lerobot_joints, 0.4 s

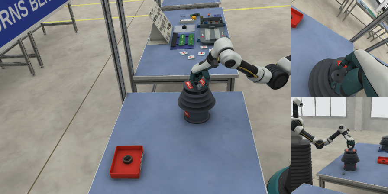R joints 49 6 81 -19 -99 31, 608 -343 225, -1 0 -100, 73 -68 0, 22, tips 15 21 124, 15 73 126, 6 43 71, -10 41 62, -22 40 56. Torso joints 348. Base. Camera 1152 620 923, -22 -80 -56, -93 34 -12
{"j1.pos": 49.4, "j2.pos": 6.1, "j3.pos": 81.2, "j4.pos": -18.7, "j5.pos": -98.6, "j6.pos": 31.4, "grip.pos": 23, "thumb_x.pos": 14.9, "thumb_y.pos": 20.8, "thumb_z.pos": 124.1, "index_x.pos": 15.4, "index_y.pos": 73.1, "index_z.pos": 125.8, "middle_x.pos": 6.4, "middle_y.pos": 42.9, "middle_z.pos": 71.4, "ring_x.pos": -10.0, "ring_y.pos": 40.9, "ring_z.pos": 62.0, "little_x.pos": -21.7, "little_y.pos": 39.6, "little_z.pos": 55.9, "t1.pos": 347.7, "forward.pos": 0.0, "left.pos": 0.0, "turn_left.pos": 0.0}

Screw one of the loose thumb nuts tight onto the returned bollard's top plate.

{"j1.pos": 48.1, "j2.pos": 20.7, "j3.pos": 86.5, "j4.pos": 27.8, "j5.pos": -96.6, "j6.pos": -10.2, "grip.pos": 23, "thumb_x.pos": 15.1, "thumb_y.pos": 21.0, "thumb_z.pos": 124.1, "index_x.pos": 15.3, "index_y.pos": 73.3, "index_z.pos": 125.8, "middle_x.pos": 6.4, "middle_y.pos": 43.3, "middle_z.pos": 74.2, "ring_x.pos": -9.9, "ring_y.pos": 40.6, "ring_z.pos": 65.7, "little_x.pos": -21.1, "little_y.pos": 39.3, "little_z.pos": 59.2, "t1.pos": 347.7, "forward.pos": -0.1, "left.pos": 0.0, "turn_left.pos": 0.0}
